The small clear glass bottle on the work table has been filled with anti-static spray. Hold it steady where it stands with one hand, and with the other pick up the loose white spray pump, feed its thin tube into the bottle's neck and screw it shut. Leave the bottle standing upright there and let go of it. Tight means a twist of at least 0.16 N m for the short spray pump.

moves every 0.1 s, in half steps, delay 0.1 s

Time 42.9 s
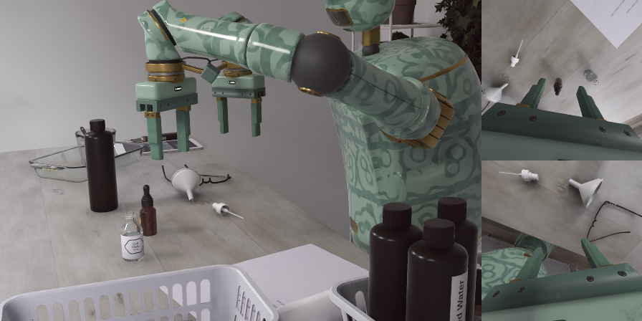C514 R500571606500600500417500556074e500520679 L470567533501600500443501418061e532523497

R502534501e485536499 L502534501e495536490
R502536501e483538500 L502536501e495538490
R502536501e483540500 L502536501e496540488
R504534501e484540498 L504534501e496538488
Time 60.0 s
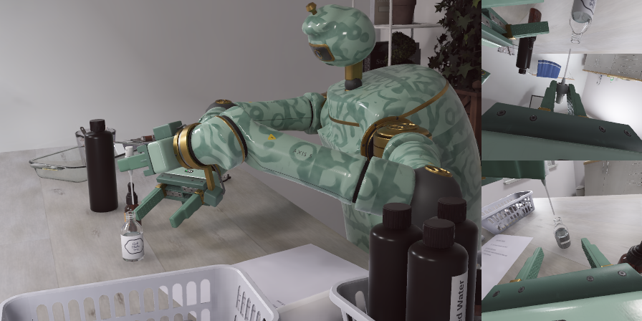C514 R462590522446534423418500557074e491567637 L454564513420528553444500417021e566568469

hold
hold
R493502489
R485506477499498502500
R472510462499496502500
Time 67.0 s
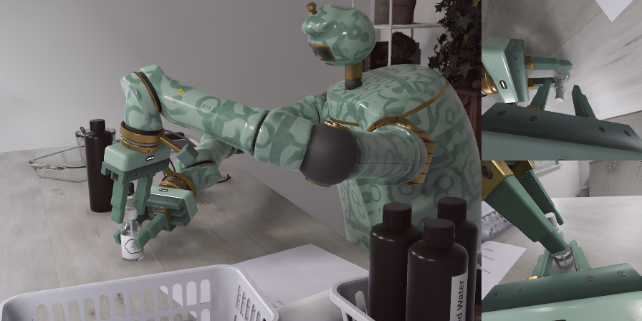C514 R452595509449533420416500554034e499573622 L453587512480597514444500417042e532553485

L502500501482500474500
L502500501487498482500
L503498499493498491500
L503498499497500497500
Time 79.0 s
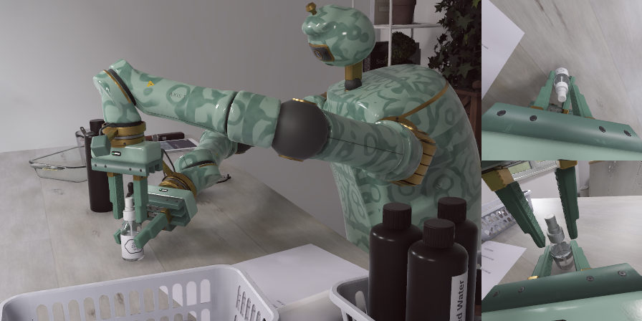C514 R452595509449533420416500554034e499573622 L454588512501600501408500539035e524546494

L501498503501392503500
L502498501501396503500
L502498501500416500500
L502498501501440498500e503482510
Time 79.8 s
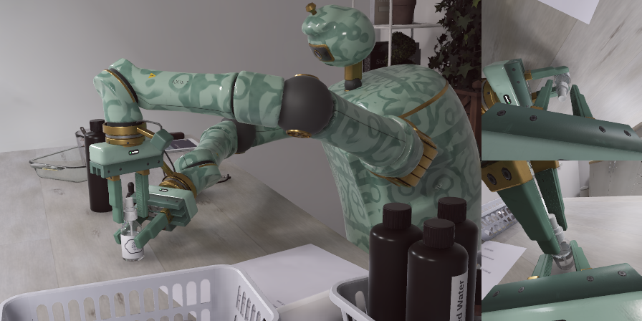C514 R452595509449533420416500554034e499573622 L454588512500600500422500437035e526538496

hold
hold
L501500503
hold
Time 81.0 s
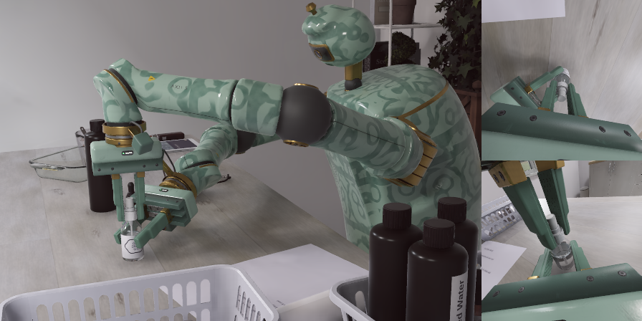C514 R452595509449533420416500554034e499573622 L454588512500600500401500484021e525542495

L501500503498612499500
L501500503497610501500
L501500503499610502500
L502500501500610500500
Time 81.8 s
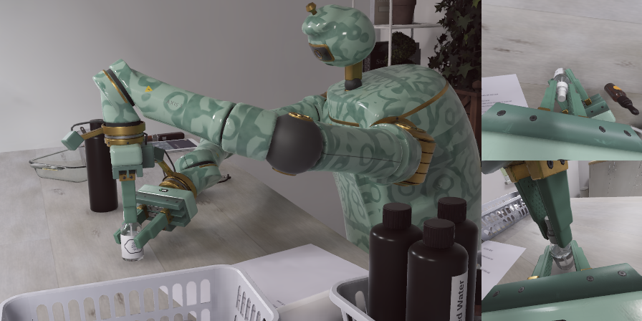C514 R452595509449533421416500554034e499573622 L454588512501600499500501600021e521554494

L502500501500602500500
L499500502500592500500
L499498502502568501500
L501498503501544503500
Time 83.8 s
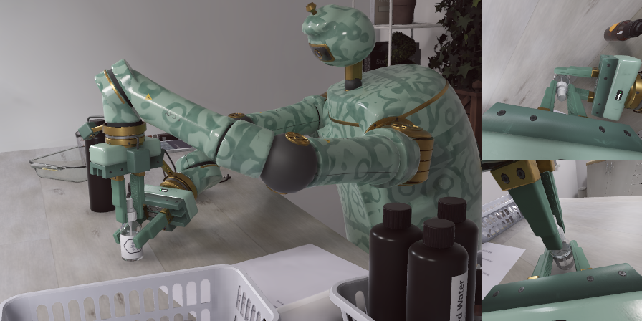C514 R452595509447533421417500556034e499573622 L454588512500600500573500569021e520560494

hold
hold
hold
hold
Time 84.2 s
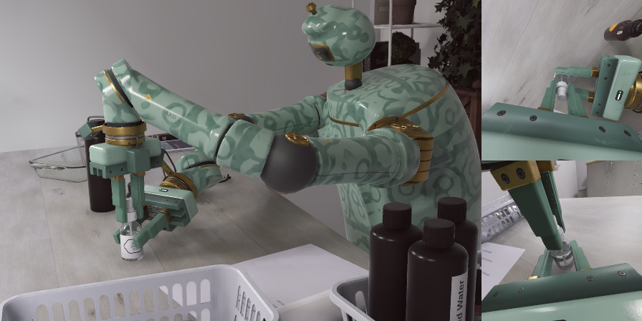C514 R452595509447533421417500556034e499573622 L454588512500600500573500569021e520560494

hold
hold
hold
hold
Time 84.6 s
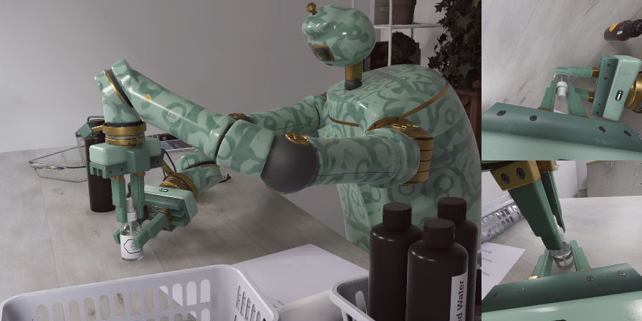C514 R452595509447533421417500556034e499573622 L454588512500600500573500568021e520560494

hold
hold
hold
hold
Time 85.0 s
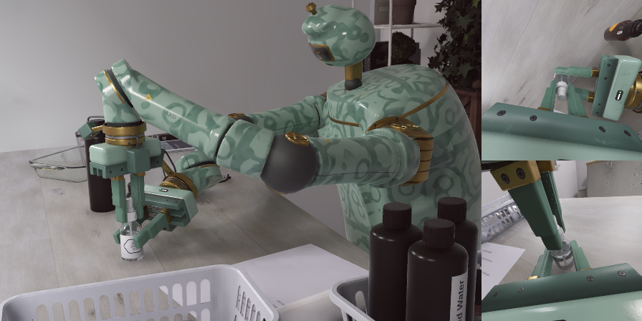C514 R452595509447533421417500556034e499573622 L454588512500600500573500568021e520560494

hold
hold
hold
hold
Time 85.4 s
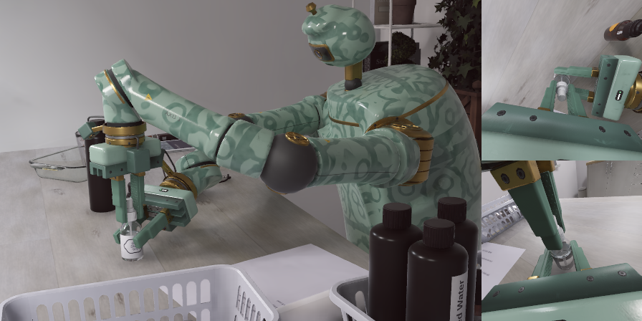C514 R452595509447533421417500556034e499573622 L454588512500600500573500568021e520560494

hold
hold
hold
hold
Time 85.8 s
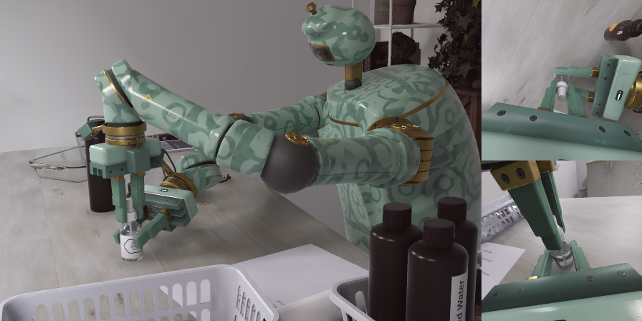C514 R452595509447533421417500556034e499573622 L454588512500600500573500568021e520560494

hold
hold
hold
hold
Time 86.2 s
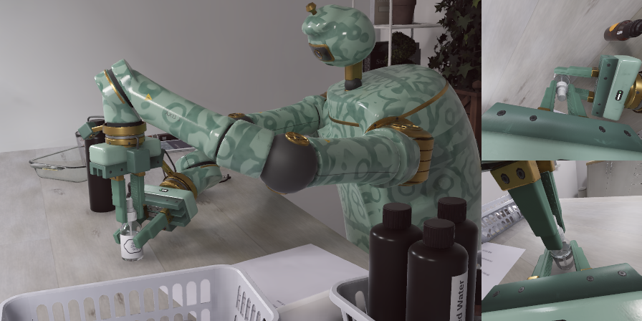C514 R452595509447533421417500556034e499573622 L454588512500600500573500568021e520560494

hold
hold
hold
hold
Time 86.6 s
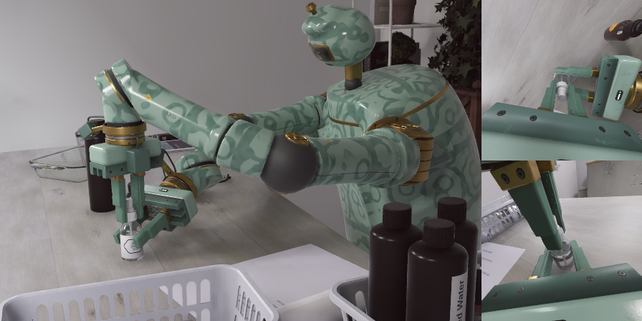C514 R452595509447533421417500556034e499573622 L454588512500600500573500568021e520560494

hold
hold
hold
hold
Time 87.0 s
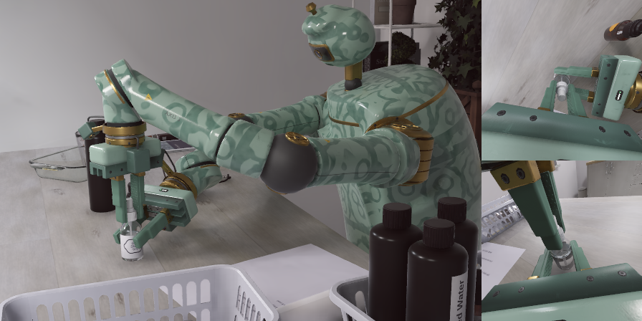C514 R452595509447533421417500556034e499573622 L454588512500600500573500568021e520560494

hold
hold
hold
hold
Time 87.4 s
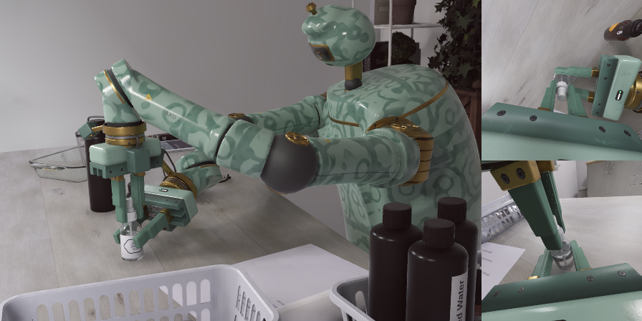C514 R452595509447533421417500556034e499573622 L454588512500600500573500568021e520560494

hold
hold
hold
hold
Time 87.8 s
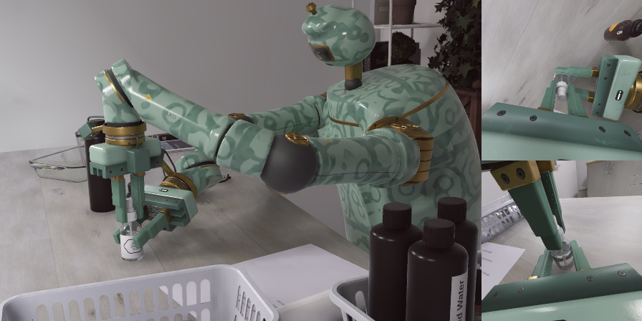C514 R452595509447533421417500556034e499573622 L454588512500600500573500568021e520560494

hold
hold
hold
hold
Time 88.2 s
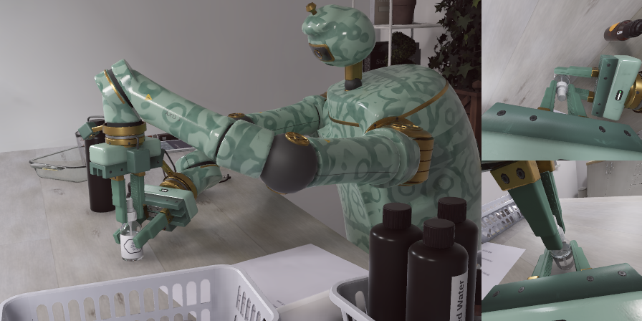C514 R452595509447533421417500556034e499573622 L454588512500600500573500568021e520560494

hold
hold
hold
hold
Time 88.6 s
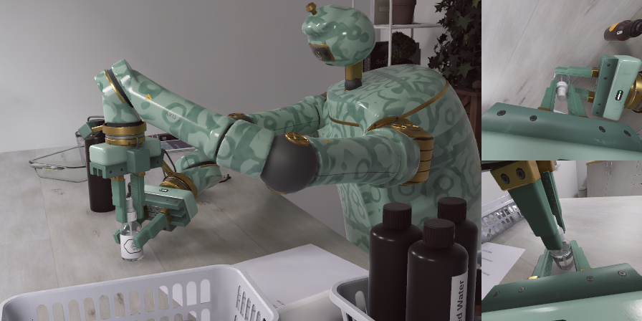C514 R452595509447533421417500556034e499573622 L454588512500600500573500568021e520560494

hold
hold
hold
hold
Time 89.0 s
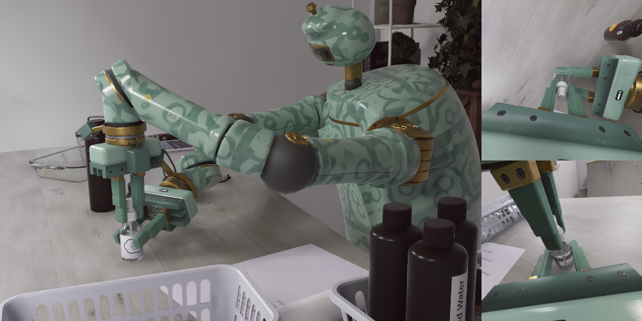C514 R452595509447533421417500556034e499573622 L454588512500600500573500568021e520560494

hold
hold
hold
hold
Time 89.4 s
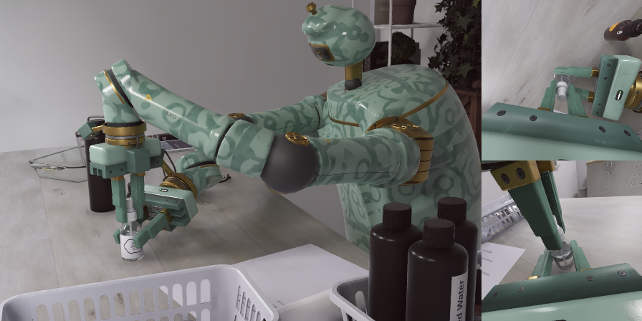C514 R452595509447533421417500556034e499573622 L454588512500600500573500568021e520560494

hold
hold
hold
hold
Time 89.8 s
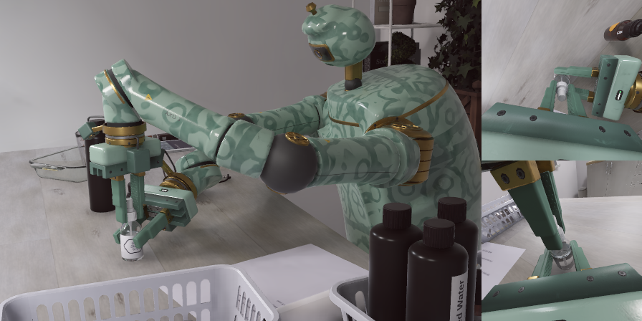C514 R452595509447533421417500556034e499573622 L454588512500600500573500568021e520560494

hold
hold
hold
hold
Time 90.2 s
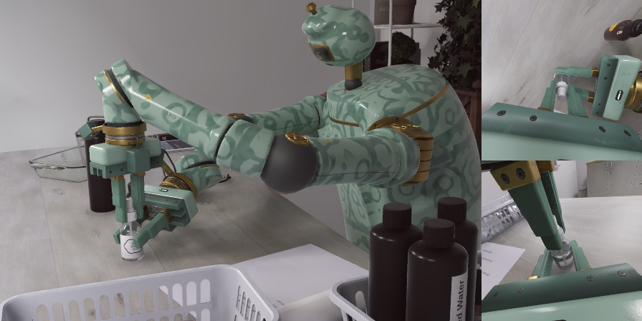C514 R452595509447533421417500556034e499573622 L454588512500600500573500568021e520560494

hold
L502498501500506500534
hold
hold
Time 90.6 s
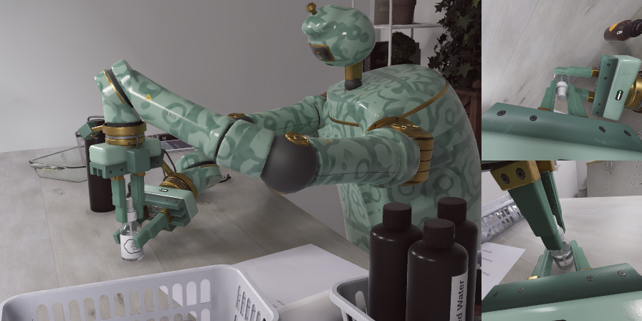C514 R452595509447533421417500556034e499573622 L454588512500600500573500568024e520560494

hold
R502498501500500500538 L502490501500500500506
L504476501
R504496506 L509452504500500500506e509454504
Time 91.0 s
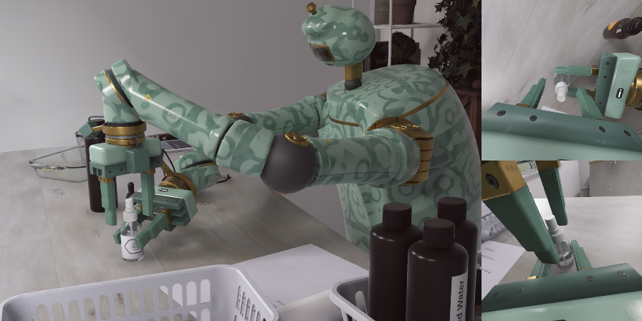C514 R452595509449533420416500554053e499573622 L454588512500600500574500567061e519559494

R510492514 L519428505e516432504
R511490515 L521432506e516444504
R505494508 L511466504e505478504
L502492501500500500503e497502503
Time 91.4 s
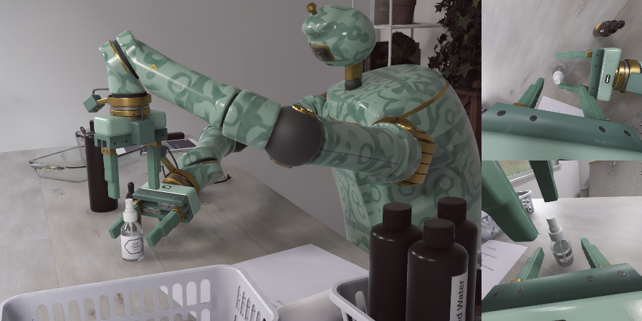C514 R453593511449533420416500554072e497572625 L457576513500600500574500567067e522549495

R508492514 L516488502e505502493
R523480534 L541464511e528472483
R530470550 L553452518e552430485
R537462555 L543454512e555418495
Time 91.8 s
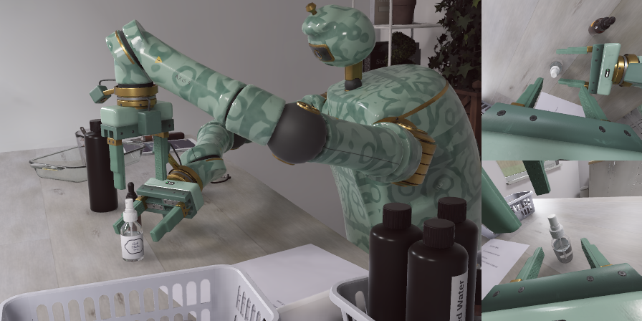C514 R456591515449533420416501554072e493570632 L462570514500600500574500567070e527542493

R536468552 L523470500501500503500e534448500
R524478539 Le513484499
R514486525
R508492512 L502498501
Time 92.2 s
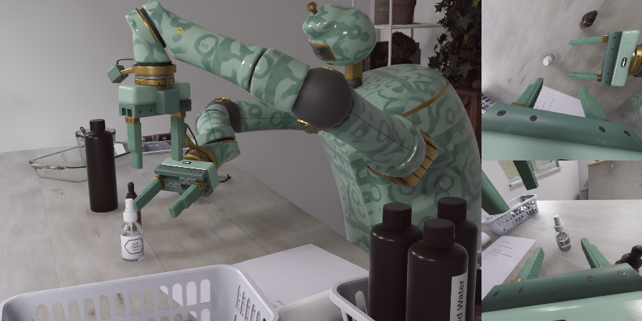C514 R462586524449533420416500554072e490566640 L466565515498600500574501567070e532535493

R505496504
hold
hold
hold
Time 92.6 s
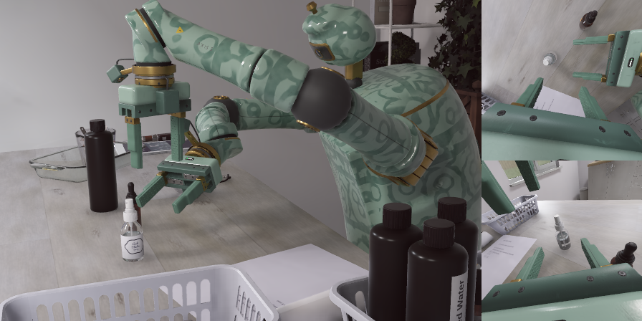C514 R463585525449533420416501554072e489566642 L466565515499600500574501567070e532535492

hold
hold
hold
hold
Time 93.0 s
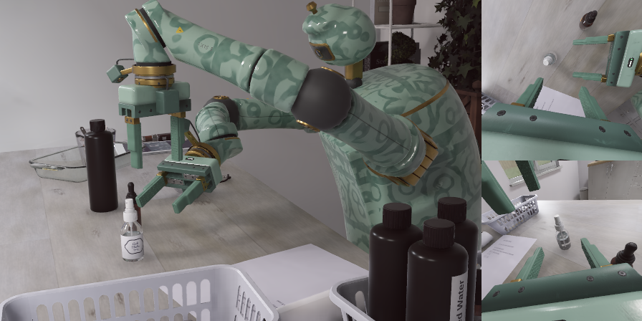C514 R463585525449533420416500554072e490566642 L466565515499600500574501567070e532535492

hold
hold
hold
hold
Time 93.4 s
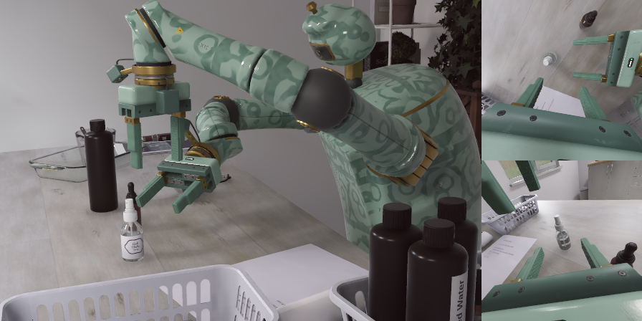C514 R463585525449533420416500554072e490566642 L466565515499600500574501567070e532535493

hold
hold
hold
hold
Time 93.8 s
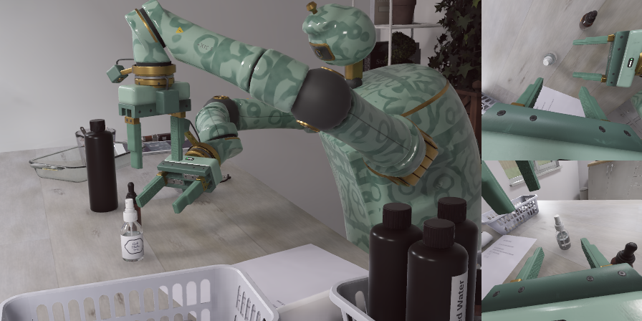C514 R463585525449533420416500554072e490566642 L466565515499600500574501567070e532535493

hold
hold
hold
hold
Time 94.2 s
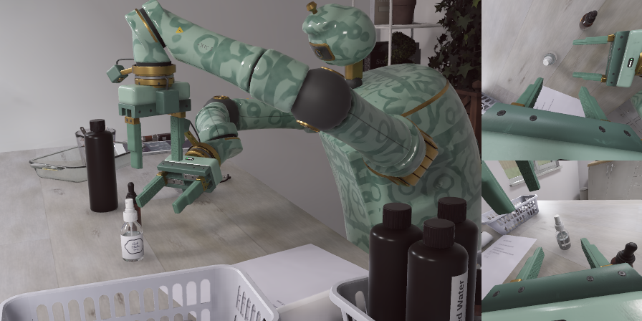C514 R463585525449533420416500554072e490566642 L466565515499600500574501567070e532535492

hold
hold
hold
hold
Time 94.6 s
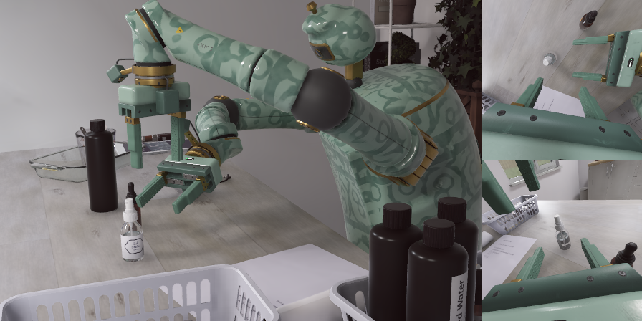C514 R463585525449533420416500554072e490566642 L466565515499600500574501567070e532535492

hold
hold
hold
hold
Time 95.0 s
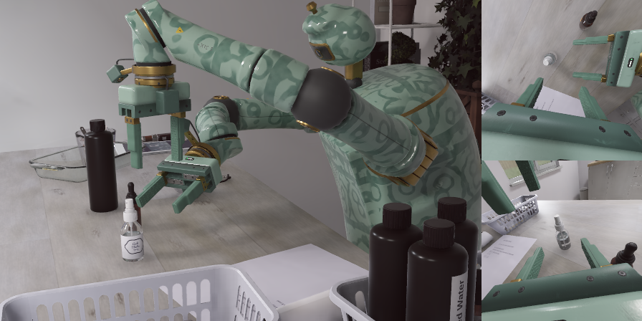C514 R463585525449533420416500554072e490566642 L466565515499600500574501567070e532535492

hold
hold
hold
hold
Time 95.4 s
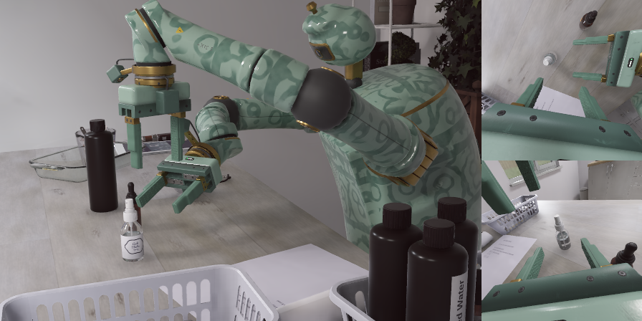C514 R463585525449533420416500554072e490566642 L466565515499600500574501567070e532535492

hold
hold
hold
hold
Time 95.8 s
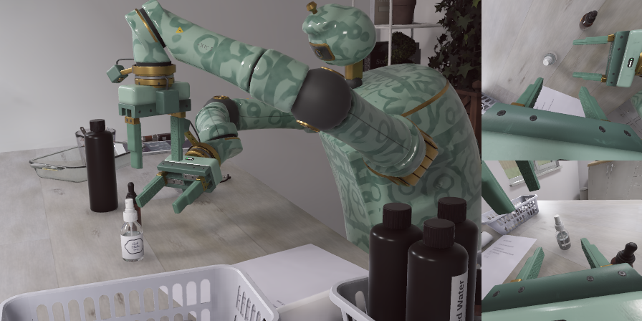C514 R463585525449533420416500554072e490566642 L466565515499600500574501567070e532535492

hold
hold
hold
hold
